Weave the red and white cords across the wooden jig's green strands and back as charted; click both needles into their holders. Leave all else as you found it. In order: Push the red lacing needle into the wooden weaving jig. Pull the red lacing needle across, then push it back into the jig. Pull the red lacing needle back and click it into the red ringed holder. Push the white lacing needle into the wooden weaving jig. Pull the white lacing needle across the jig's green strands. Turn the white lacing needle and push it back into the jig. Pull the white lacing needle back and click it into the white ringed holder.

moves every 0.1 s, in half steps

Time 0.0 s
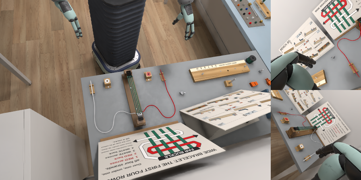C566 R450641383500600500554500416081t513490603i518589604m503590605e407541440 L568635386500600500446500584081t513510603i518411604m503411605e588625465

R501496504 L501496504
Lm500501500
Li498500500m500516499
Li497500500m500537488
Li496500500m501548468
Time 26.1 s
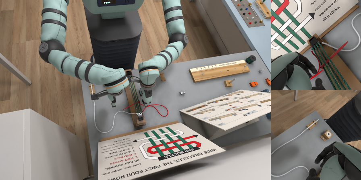C566 R495668306514585449479553582007t515525590i515554591m505536562e437634346 L529683320487595528461469587006t514474590i515447592m505463562e571651385

hold
R512508505502498499500 L519486509
R528520508503494497500 L540476513500504500500
R546534513503490497500 L549470516494518500500
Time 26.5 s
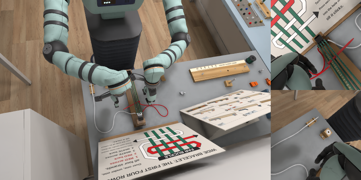C566 R499671307516586451477552583007t515525590i515554591m505536562e439636346 L535680321488595528464470588006t514474590i515447592m505463562e575651387

R559546515505486496500 L549470516487534500500
R562550516506486494500 L545472515485544500500
R557546516506486494500 L540474515484550501500
R540532508 L538476515484552501500e538518536
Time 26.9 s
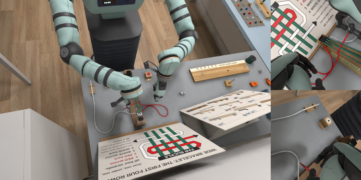C566 R513682310524587458470548582007t515525590i515554591m505536562e452642350 L545674324496598518496481598006t514474590i515447592m505463562e586653394

R524520503 L536476514484552501500
R515512500 L536476514484552501500
R508508500 L536476514484550501500
R504504501 L531478513484546501500
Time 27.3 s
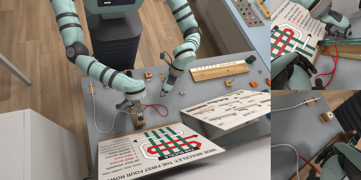C566 R516686309524587457470548582007t515525590i515554591m505536562e457643352 L553670326500600506534494594006t514474590i515447592m505463562e594655402

R503500501 L526480511486540502500
R501498502 L519486509492528500500
L513492507496518499500
L503494503
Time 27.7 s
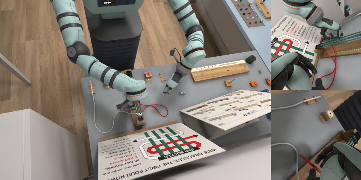C566 R517686309524587457470549582007t515525590i515554591m505536562e458643352 L557668327500600500551500586006t514474590i515447592m505463562e598656406

hold
L498496501
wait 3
R497496503 L496496501
hold
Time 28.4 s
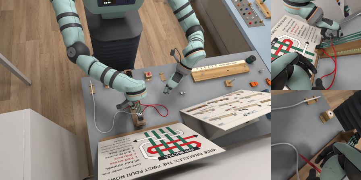C566 R516686309524587457470549582007t515525590i515554591m505536562e457643352 L557668327500600500551500586006t514474590i515447592m505463562e598656406

R497496503 L496496501
hold
R497496503
hold
Rt500505500i501495500
hold
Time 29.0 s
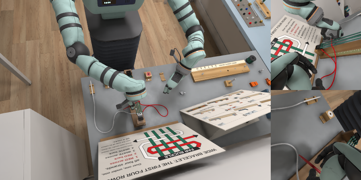C566 R516686310524587457470549582006t515526590i515553592m505536562e457643352 L557667327500600500551500586006t514474590i515447592m505463562e597656405

hold
Rt500503500i500495500
Ri500495500
Rt500502500i500495500
